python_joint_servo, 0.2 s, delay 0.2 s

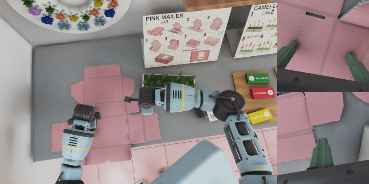R joints 94 26 -88 86 73 -83 -11, 523 -120 56, 0 0 -100, 95 -31 0, 0. L joints 75 13 -52 64 45 -94 -73, 585 141 15, 0 0 -100, 95 -33 0, 100. Torso joints 436. Base. Camera 369 -1 1015, 24 -12 -96, -43 -90 0
right.servo_j([1.643, 0.451, -1.528, 1.500, 1.277, -1.452, -0.190])
right.gripper.move(0.000)
left.servo_j([1.306, 0.232, -0.901, 1.125, 0.780, -1.648, -1.272])
left.gripper.move(0.100)
torso.move(0.436)
base.move(0.000, 0.000, 0.000)

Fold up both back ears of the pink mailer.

right.servo_j([1.645, 0.451, -1.527, 1.498, 1.278, -1.453, -0.192])
left.servo_j([1.286, 0.204, -0.914, 1.151, 0.767, -1.654, -1.225])
